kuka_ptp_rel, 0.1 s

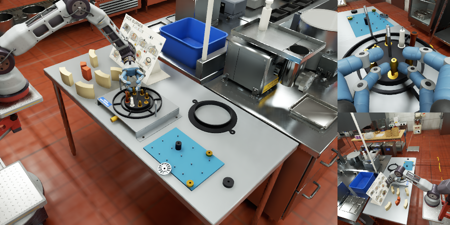R joints 13 60 88 -67 83 -121, 760 -351 115, -47 -83 -31, -87 49 0, 26, tips 18 -21 131, 18 20 130, -18 14 147, -18 -13 147. Torso joints 432. Base. Camera 29 -1384 1012, 53 55 -65, 74 -67 3

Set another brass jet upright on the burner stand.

PTP_REL {A1 -0.02, A2 0.22, A3 -0.33, A4 0.03, A5 0.05, A6 -0.10}
GRIP(26.6)
